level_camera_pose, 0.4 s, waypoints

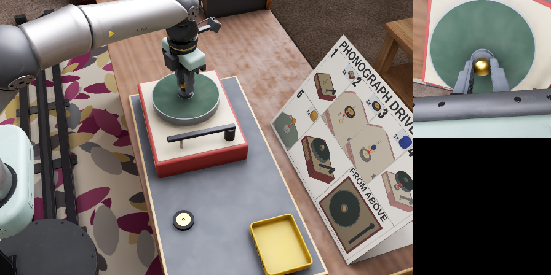R -54 692 734, 0 100 0, 63 0 -78, 24. Base. Camera 1628, 0 78 63, 100 0 0
R487673434500600500563500422024 B500500500

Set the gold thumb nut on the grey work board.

R487667432500600500563500422000
